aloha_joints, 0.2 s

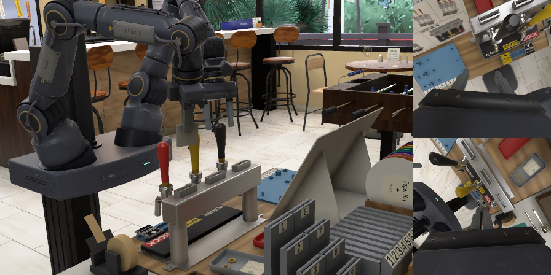R joints -14 42 -3 62 -4 92 -43, 524 -115 312, -24 18 -95, 81 -51 -30, 4. L joints 2 11 16 119 -26 43 1, 405 155 247, 22 -14 -97, -48 -88 2, 60. Torso joints 573. Base. Camera 1292 -951 579, -63 74 -25, 77 64 -4
[0.041, 0.199, 0.287, 2.085, -0.460, 0.747, 0.026, 0.54, -0.245, 0.729, -0.051, 1.081, -0.075, 1.607, -0.752, 0.04, 0.573, 0.000, 0.000, 0.000]

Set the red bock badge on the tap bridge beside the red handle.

[-0.068, 0.338, 0.141, 2.074, -0.554, 0.809, 0.457, 0.54, -0.236, 0.695, -0.028, 1.231, -0.280, 1.391, -1.094, 0.00, 0.573, 0.000, 0.000, 0.000]
